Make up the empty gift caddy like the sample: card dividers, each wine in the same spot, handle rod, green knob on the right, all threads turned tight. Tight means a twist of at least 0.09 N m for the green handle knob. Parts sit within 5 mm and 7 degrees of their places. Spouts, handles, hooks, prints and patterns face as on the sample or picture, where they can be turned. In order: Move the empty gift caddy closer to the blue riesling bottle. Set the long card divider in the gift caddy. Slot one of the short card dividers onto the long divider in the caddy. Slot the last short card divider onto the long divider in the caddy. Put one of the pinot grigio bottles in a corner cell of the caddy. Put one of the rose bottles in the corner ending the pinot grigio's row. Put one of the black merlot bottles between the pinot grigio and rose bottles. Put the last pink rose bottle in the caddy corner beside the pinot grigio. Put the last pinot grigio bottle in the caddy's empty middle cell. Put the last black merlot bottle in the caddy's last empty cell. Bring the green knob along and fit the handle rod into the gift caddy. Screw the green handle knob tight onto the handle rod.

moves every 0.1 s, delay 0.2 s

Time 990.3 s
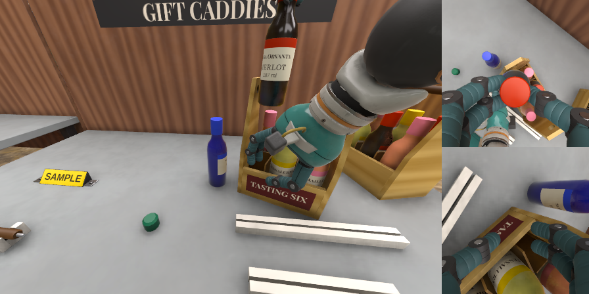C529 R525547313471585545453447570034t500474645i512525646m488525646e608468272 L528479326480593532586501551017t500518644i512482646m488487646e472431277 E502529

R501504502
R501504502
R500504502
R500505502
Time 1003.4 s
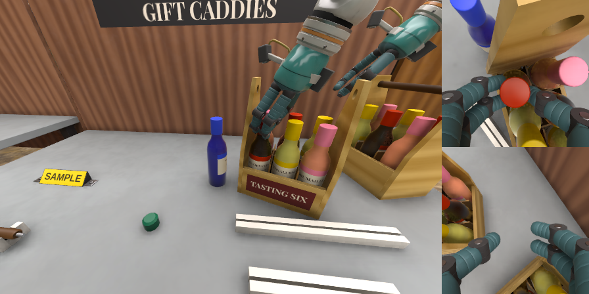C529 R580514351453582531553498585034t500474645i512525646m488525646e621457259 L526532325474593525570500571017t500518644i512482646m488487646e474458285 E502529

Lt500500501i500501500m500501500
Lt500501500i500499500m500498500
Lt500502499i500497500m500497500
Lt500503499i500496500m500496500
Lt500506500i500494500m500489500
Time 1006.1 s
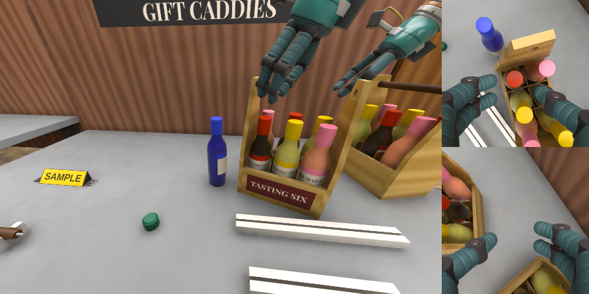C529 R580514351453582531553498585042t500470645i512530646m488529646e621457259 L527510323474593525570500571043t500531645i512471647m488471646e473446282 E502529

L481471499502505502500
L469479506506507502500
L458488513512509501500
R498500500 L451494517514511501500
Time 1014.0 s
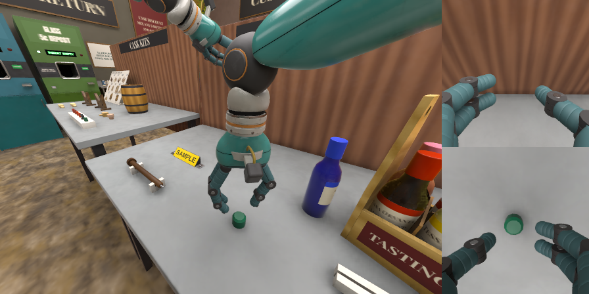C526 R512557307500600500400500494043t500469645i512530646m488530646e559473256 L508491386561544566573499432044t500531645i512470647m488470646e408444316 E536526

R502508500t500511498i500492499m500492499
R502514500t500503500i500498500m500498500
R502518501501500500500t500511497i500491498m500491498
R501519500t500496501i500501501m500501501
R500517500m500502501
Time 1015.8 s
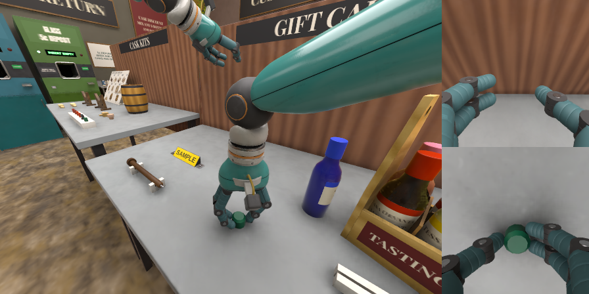C526 R513569307500600500400500494023t500479646i512518647m488521647e558481256 L508491386561544566573499432044t500531645i512470647m488470646e408444316 E536526

Rt500518492i500489495m500487495
Rt500523489i500484493m500482493
Rt500521490i500485494
Rt500521491i500485494m500481493
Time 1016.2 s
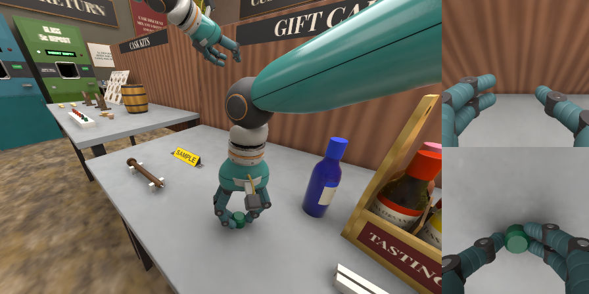C526 R513569307500600500400500494020t500481644i512517646m488520646e558481256 L508491386561544566573499432044t500531645i512470647m488470646e408444316 E536526

hold
hold
R500494500
R501487500
R501476500499501500500e504482501
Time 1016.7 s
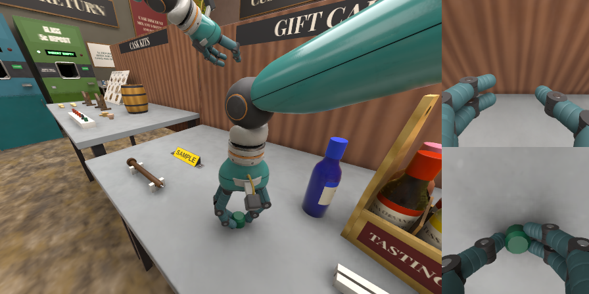C526 R513568307500600500400500494020t500482644i512517646m488520646e558480256 L508491386561544566573499432044t500531645i512470647m488470646e408444316 E536526

R501466498497503500500e504476501
R503457496495507500500e505474499
R505452492492512500500e507474498
R507452488494517502500e516472494
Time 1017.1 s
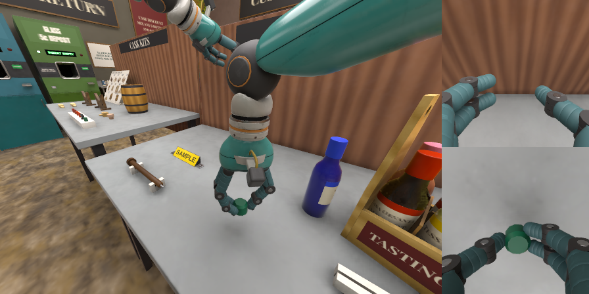C526 R514554306500600497400500499020t500482644i512517646m488520646e561471256 L508491386561544566573499432044t500531645i512470647m488470646e408444316 E536526

R508454485497521505500e527472489
R510452484500522507500e534470483
R509453483501521509500e536473478
R509454483498521510500e534478477
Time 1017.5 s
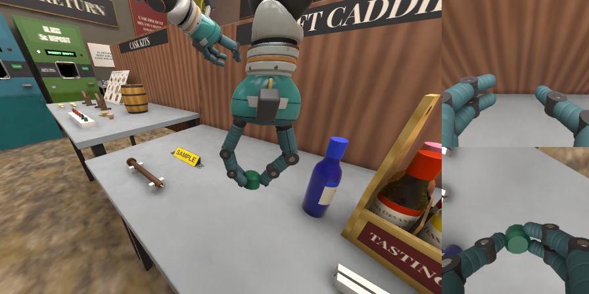C526 R517530299490599494406492532020t500482644i512517646m488520646e572458251 L508491386561544566573499432044t500531645i512470647m488470646e408444316 E536526

R509454483494520511500e529482477
R510455484489520513500e525489480
R511454486485520513500e521492482
R516461486484520513500e521497482
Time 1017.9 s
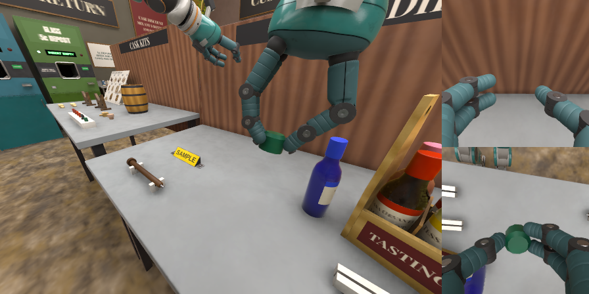C526 R520512292472596492420482557020t500482644i512517646m488520646e585450241 L508491386561544566573499432044t500531645i512470647m488470646e408444316 E536526

R522467486485520513500e524499478
R532475487488521511500e529501470
R541485486491523509500e533503463
R547491486494523508500e534503456
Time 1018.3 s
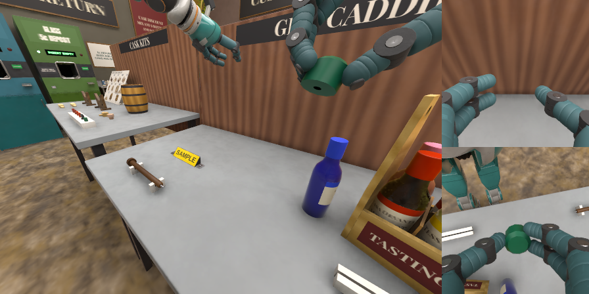C526 R530497286451586484446484582020t500482644i512517646m488520646e596449230 L508491386561544566573499432044t500531645i512470647m488470646e408444316 E536526

R551494486496523507500e532503452
R552496485496523506500e527503450
R552497486497524505500e522502449
R552495486498524505500e517501449
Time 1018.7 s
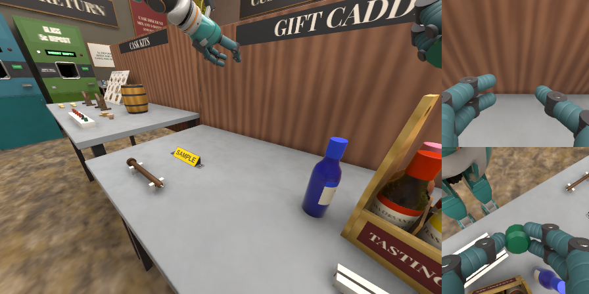C526 R551494280438579499480486597020t500482644i512517646m488520646e610450209 L508491386561544566573499432044t500531645i512470647m488470646e408444316 E536526

R552496486498524505500e513501451
R552496486498524505500e509500454
R551496487497523505500
R551496489496524506500
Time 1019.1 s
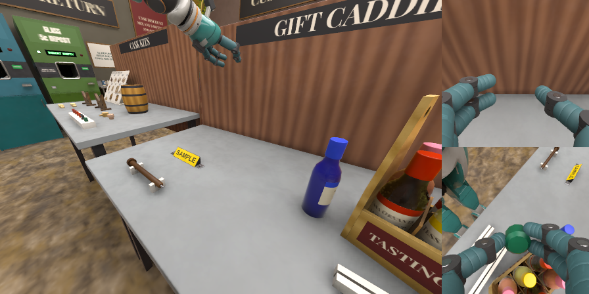C526 R574491274436574520518489598020t500482644i512517646m488520646e616450187 L508491386561544566573499432044t500531645i512470647m488470646e408444316 E536526

R552496493497524507500
R552499498498524507500
R551500504499524507500
R551500508501524506500e499501489
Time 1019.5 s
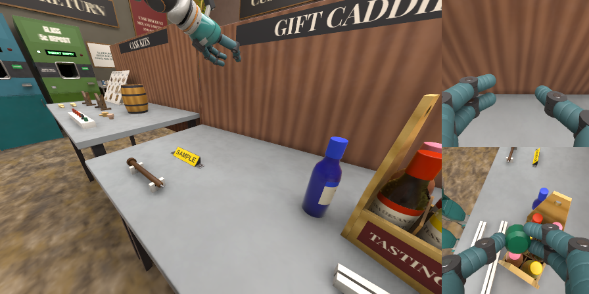C526 R598490271439568541553497585020t500482644i512517646m488520646e617452174 L508491386561544566573499432044t500531645i512470647m488470646e408444316 E536526

R551501510502524504500
R545500510502522502500
R537502508501519501500
R527500506502513500500
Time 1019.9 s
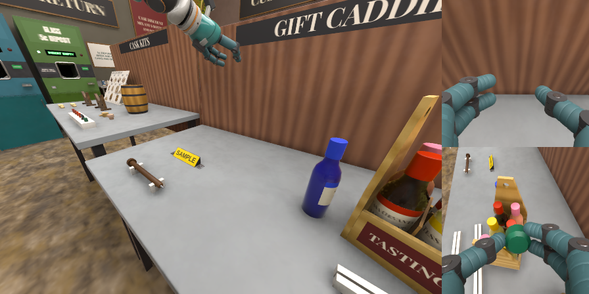C526 R619490275452563561579500561020t500482644i512517646m488520646e616453171 L508491386561544566573499432044t500531645i512470647m488470646e408445316 E536526

R516500504502508500500
R507500502
R502500500500501500500
hold
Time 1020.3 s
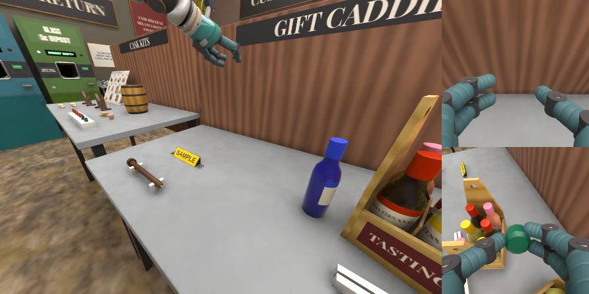C526 R628490277461561569587500550020t500482644i512517646m488520646e617454170 L508491386561544566573499432044t500531645i512470647m488470646e408445316 E536526

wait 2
B500502501
Ri500485495m500480492 B500504501
B501508502
B501511503
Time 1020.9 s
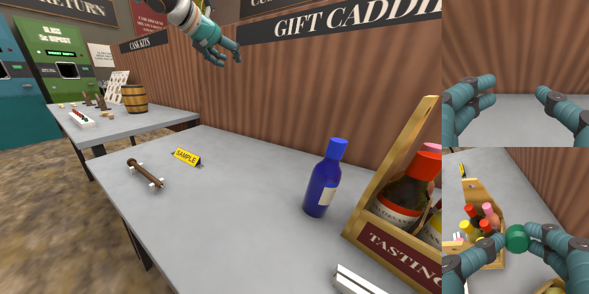C526 R628490277461562569587500549020t500482644i512517646m488520646e616454171 L508491386561544566573500432044t500531645i512470647m488470646e408445316 E536526

B502514504
B502517505
B502519505
B502522506
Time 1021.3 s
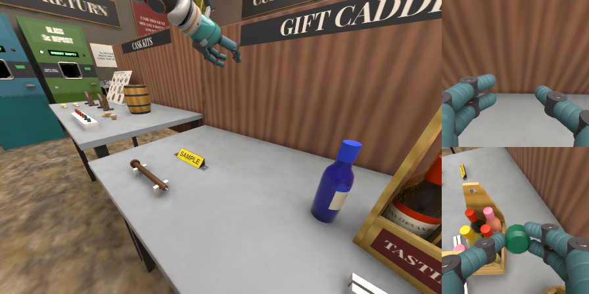C526 R628490277461562569587500549020t500482644i512517646m488520646e616454171 L508491386561544566573500432044t500531645i512470647m488470646e407445316 E536526

B502525507
B502527507
B503529508
B503531508
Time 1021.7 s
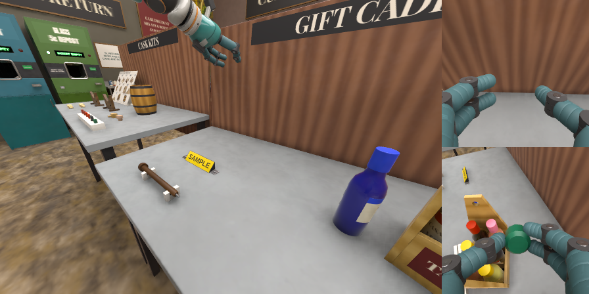C526 R628490277461562569587500549020t500482644i512517646m488520646e615454172 L508491386561544566573500432044t500531645i512470647m488470646e407445317 E536526

B503533509
B503535509
R499499500 B503536510
B504537510
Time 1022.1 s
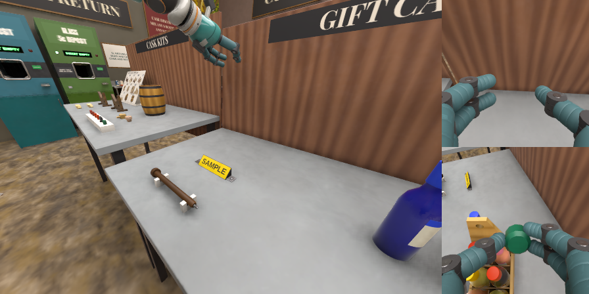C526 R628490277461562569587500549020t500482644i512517646m488520646e615454172 L508491386561544566573500432044t500531645i512470647m488470646e406445317 E536526

B504537510
B503538511
B503539511
B504539511
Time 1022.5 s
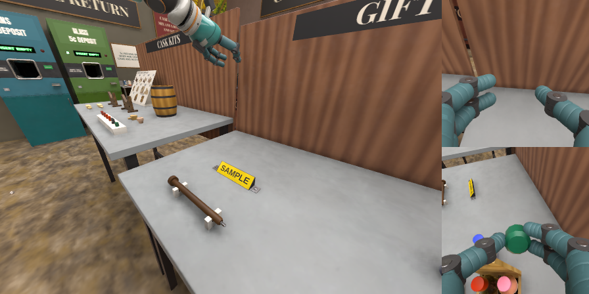C526 R628490277461562569587500549020t500482644i512517646m488520646e615454172 L508491386561544566573499432044t500531645i512470647m488470646e406444317 E536526

B504539510
B503538510
B503537510
B504537510
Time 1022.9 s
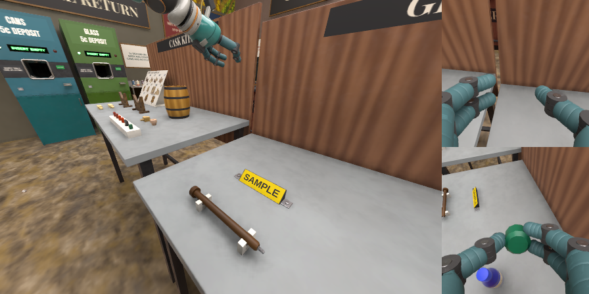C526 R628490277461562569587500549020t500482644i512517646m488520646e615454172 L508491386561544566573499432044t500531645i512470647m488470646e406444317 E536526

B504536510
B503534509
B503532509
B503530508
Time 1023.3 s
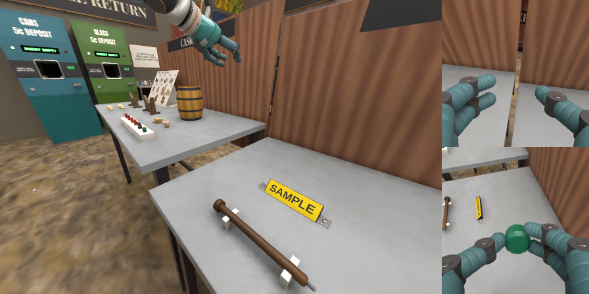C526 R628490277461562569587500549020t500482644i512517646m488520646e615454172 L508491386561544566573499432044t500531645i512470647m488470646e407444316 E536526

B502528508
B502526507
B502525507
B502522506
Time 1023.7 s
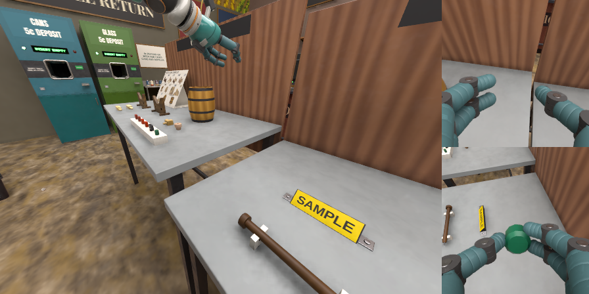C526 R628490277461562569587500549020t500482644i512517646m488520646e616454171 L508491386561544566573499432044t500531645i512470647m488470646e407444316 E536526

B502519505
B502516504
B502513504
B501509503
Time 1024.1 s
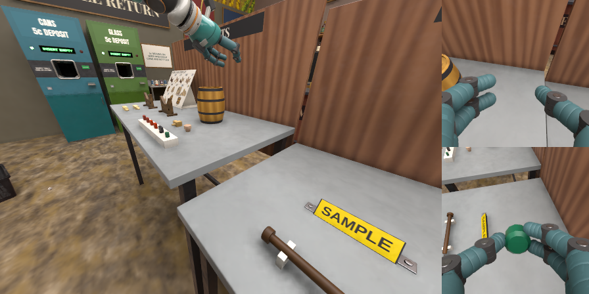C526 R628490277461562569587500549020t500482644i512517646m488520646e616454171 L508491386561544566573499432044t500531645i512470647m488470646e408445316 E536526

B500506502
B500504501
hold
hold
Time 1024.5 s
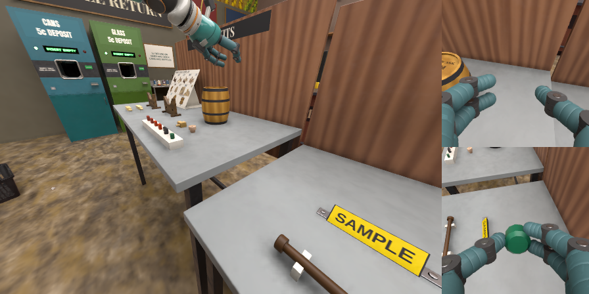C526 R628490277461562569587500549020t500482644i512517646m488520646e617454170 L508491386561544566573499432044t500531645i512470647m488470646e408445316 E536526

hold
hold
hold
hold
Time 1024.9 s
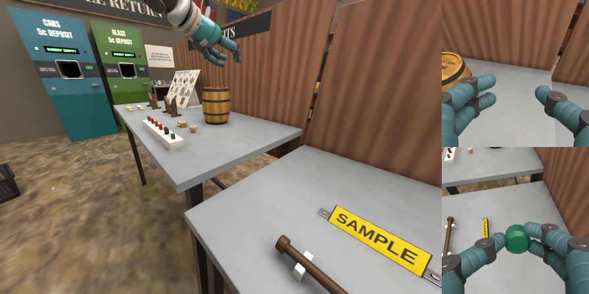C526 R628490277461562569587500549020t500482644i512517646m488520646e616454170 L508491386561544566573499432044t500531645i512470647m488470646e408445316 E536526

E493500
E472500
E440500
E408500
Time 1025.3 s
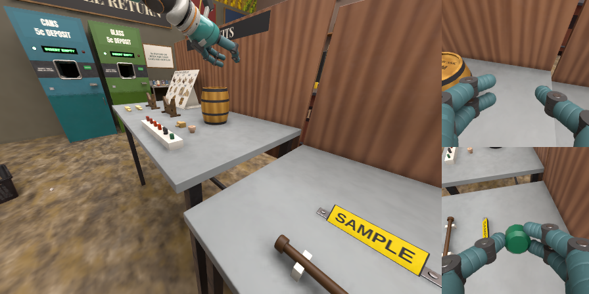C526 R626490281459562567585500553020t500482644i512517646m488520646e619454174 L503491386559544568576499435044t500531645i512470647m488470646e405445312 E534526

E384500
E375500
E382500
E406500
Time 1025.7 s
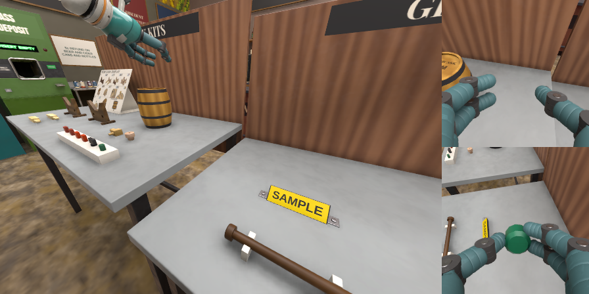C526 R591490330434562543554500584020t500482644i512517646m488520646e631454230 L435491371524544587597499474044t500531645i512470647m488470646e379445262 E508526

E441500
hold
hold
hold
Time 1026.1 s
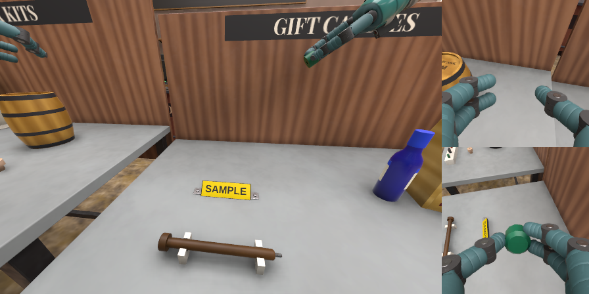C526 R554490353424562519524500597020t500482644i512517646m488520646e624454271 L393491342495544590600499506044t500531645i512470647m488470646e374445221 E489526

hold
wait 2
L500502496500503500500
L501505491500506500500
L505512484500511500500
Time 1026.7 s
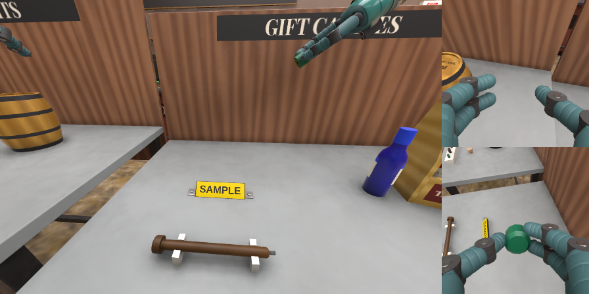C526 R553490354423562518523500597020t500482644i512517646m488520646e623454273 L392491341494544590600499507044t500531645i512470647m488470646e374445219 E489526

L511519479500516500500
L520526476500521500500
L528530474500524500500
L531532474500525500500
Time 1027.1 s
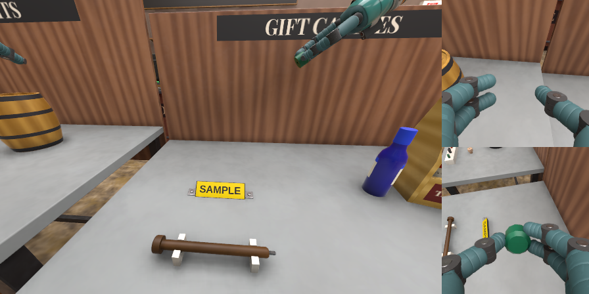C526 R553490354423562518523500597020t500482644i512517646m488520646e623454273 L397499332516544588598500483044t500531645i512470647m488470646e372447212 E489526

L532533475500525500500
Rt500520492 L534534476500524500500
L535534477500524500500
L535533478500525500500
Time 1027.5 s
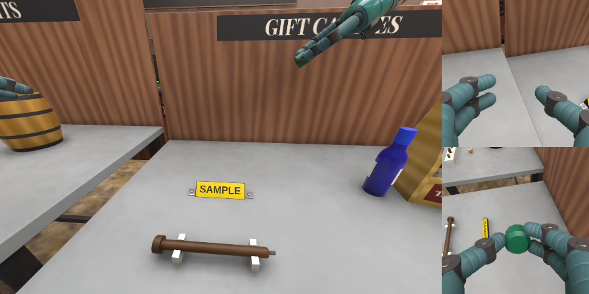C526 R553490354423562518523500597020t500482644i512517646m488520646e623454273 L412514320547544577585500448044t500531645i512470647m488470646e371449212 E489526

L536533481500525500500
L537533483499524500500
L538533484499523500500
L539533485500523500500
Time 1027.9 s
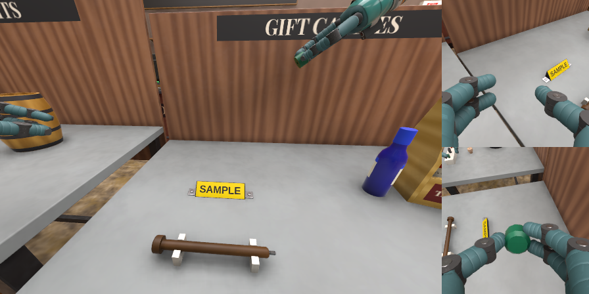C526 R553490354423562518523500597020t500481645i512516646m488520646e623454273 L426526311569543558564500423044t500531645i512470647m488470646e373454223 E489526

L539533486500523500500
L540532486500523500500
L540530484500523500500e524516542
L540526483500523500500e528511541
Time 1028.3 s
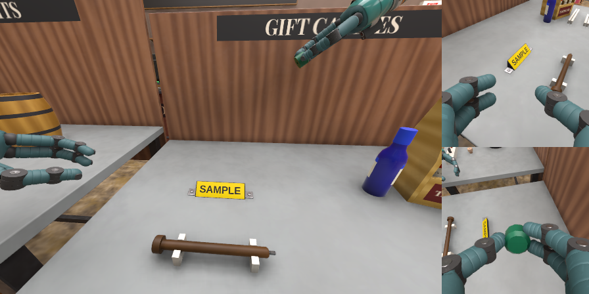C526 R553490354423562518523500597020t500481645i512516646m488520646e623454273 L444541304585543530533499406044t500531645i512470647m488470646e379463239 E489526

L539521483500521500500e527511535
L535518484500517500500e524511527
L528516486500512500500e522507522
L517513492500506500500e516505515
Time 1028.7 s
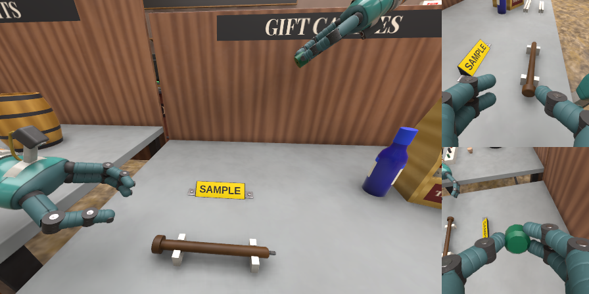C526 R553490354423562518523500597020t500481645i512516646m488520646e623454273 L461552295590543500501499400044t500531645i512470647m488470646e390468254 E489526

L509511496500503501500e508506508
L504506499
hold
hold
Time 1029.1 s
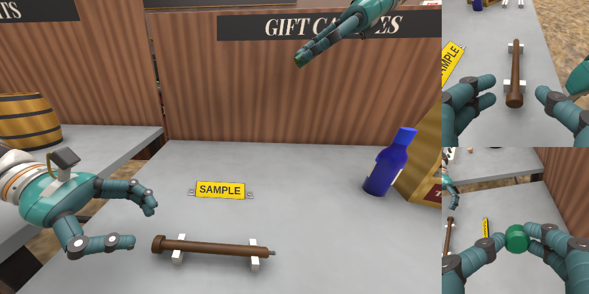C526 R553490354423562518523500597020t500481645i512516646m488520646e623454273 L468557292590543492491499400044t500531645i512470647m488470646e395470259 E489526

hold
L501504500t500497500i500503500m500503500
L502508500500499500500t500494499i500505499m500504500
L504514499t500498500i500502500m500502500
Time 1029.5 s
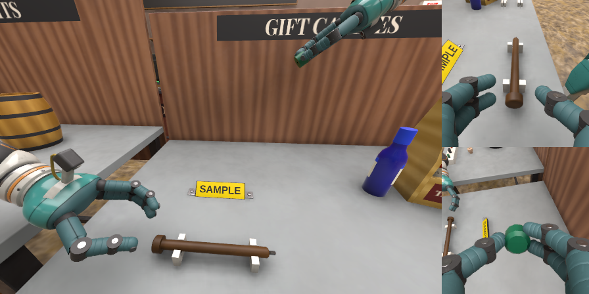C526 R553490354423562518523500597020t500481645i512516646m488520646e623454273 L468557292590543492492499400044t500531645i512470647m488470646e395471259 E489526

L505518499t500493498i500506498m500505499
L506519499500500499500t500501500i500499500m500500501
L506517500t500502501m500499501
L505513499
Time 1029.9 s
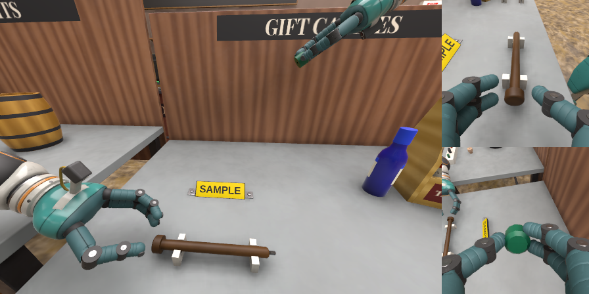C526 R553490354423562518523500597020t500481645i512516646m488520646e623454273 L470564292590543493492499400033t500525644i512475646m488475646e397477260 E489526

L503508500m500499500
hold
hold
L500500499
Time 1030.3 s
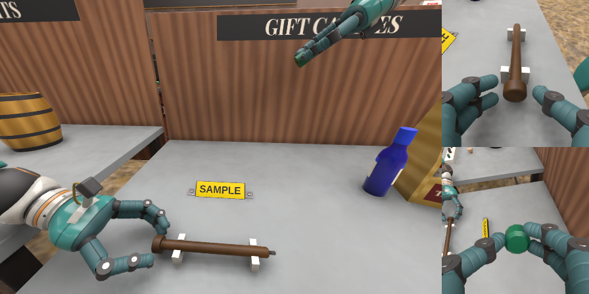C526 R553490354423562518523500597020t500481645i512516646m488520646e623454273 L472569292590543493492499400038t500528646i512473646m488473647e398481261 E489526

hold
Lt500495500i500503501m500505500
Lt500488500i500511501m500512500
Lt500488500i500512500m500512500
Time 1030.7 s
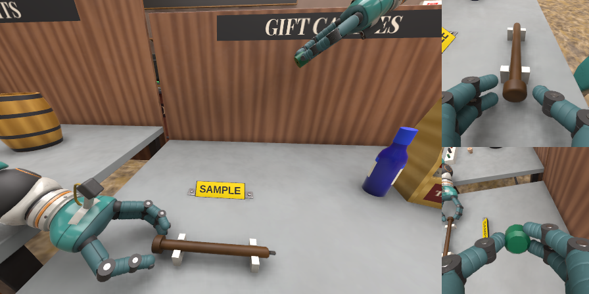C526 R553490354423562518523500597020t500481645i512516646m488520646e623454273 L472569291590543493492499400037t500527646i512473646m488474647e398481261 E489526

Lt500495500i500506500m500504500
Lt500492496i500505497m500507497
Lt500481490i500513494m500516493
Lt500479489i500515493m500518492
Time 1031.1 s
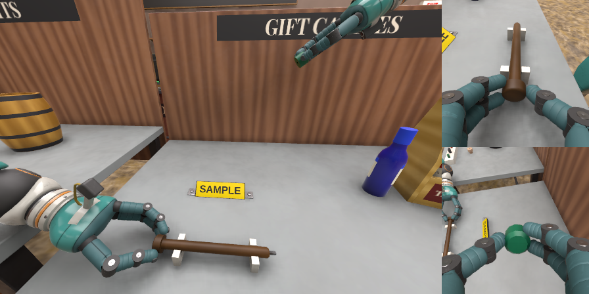C526 R553490354423562518523500597020t500481645i512516646m488520646e623454273 L472569291590543493492499400021t500519646i512482647m488481647e398481261 E489526

Lt500479491i500515495m500519493
Lt500479491i500514495
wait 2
L500494500
L500487500
L500475500
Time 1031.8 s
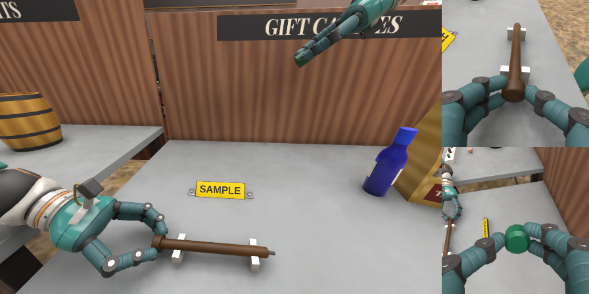C526 R553490354423562518523500597020t500481645i512516646m488520646e623454273 L472568291590543493493499400018t500518645i512483646m488481646e398480261 E489526

L500464500
L500456500
L500454499
L500453500
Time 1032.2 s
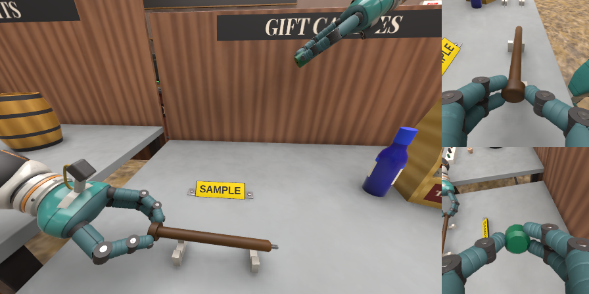C526 R553490354423562518523500597020t500481645i512516646m488520646e623454273 L472556292590543493493500400018t500517645i512483646m488481647e395468258 E489526

L500453500
L500453500
L500454499
L500460499
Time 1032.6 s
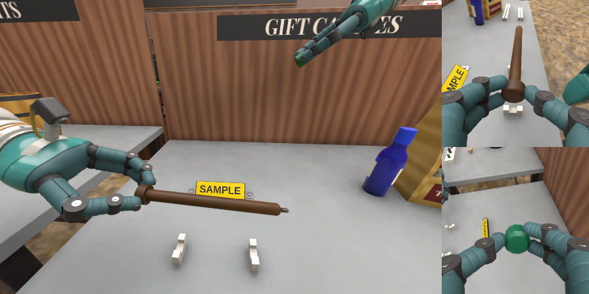C526 R553490354423562518523500597020t500481645i512516646m488520646e623454273 L472535292590543493493500400018t500517645i512483646m488481647e392452253 E489526

L501468500
L501478500
L500487500
L499495500
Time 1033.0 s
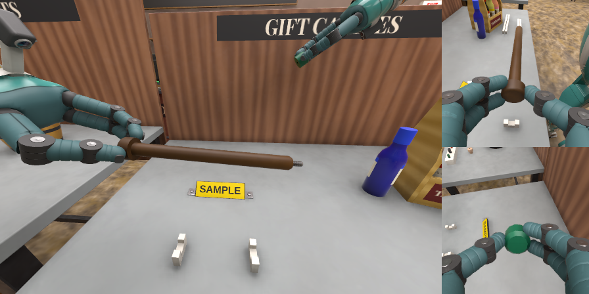C526 R553490354423562518523500597020t500481645i512516646m488520646e623454273 L472519292590543493493500400018t500517645i512483646m488481647e392442248 E489526

hold
L500500500
hold
hold
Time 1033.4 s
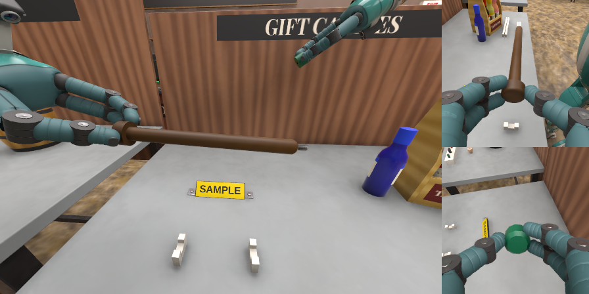C526 R553490354423562518523500597020t500481645i512516646m488520646e623454273 L472517291590543493492499400018t500517645i512483646m488481647e392441248 E489526

Lm500520492 B501497497
B503493492
B506489487
B509484481
B510480476
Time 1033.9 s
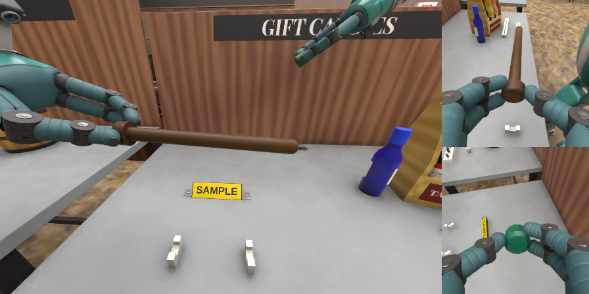C526 R553490354423562518523499597020t500481645i512516646m488520646e623454273 L472517292590543493492500400018t500517645i512483646m488481647e392441248 E489526

L501500501 B512476472
B513472468
B515469464
B516467461
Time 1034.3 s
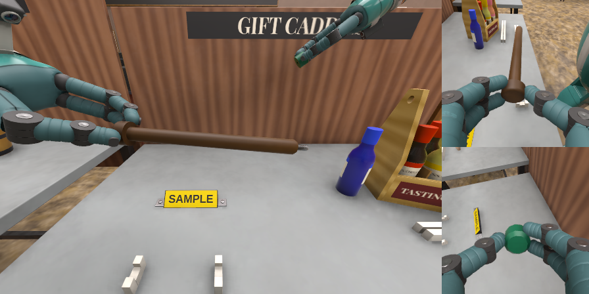C526 R553490354423562519523499597020t500481645i512516646m488520646e623454273 L472517292590543493492500400018t500517645i512483646m488481647e392441248 E489526

B517465459
B518463457
Li500513496 B518462456
B518462456
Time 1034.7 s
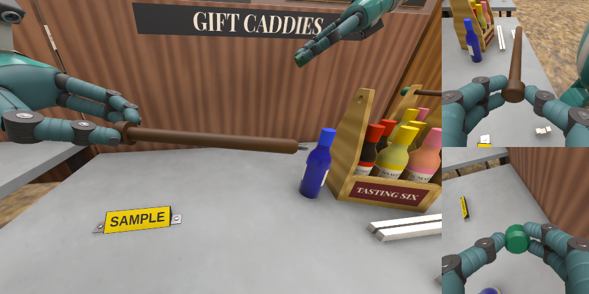C526 R553490354423562518523500597020t500481645i512516646m488520646e623454273 L472517292590543493492499400018t500517645i512483646m488481647e392441248 E489526

B517463457
B517464458
B516466460
B516468462
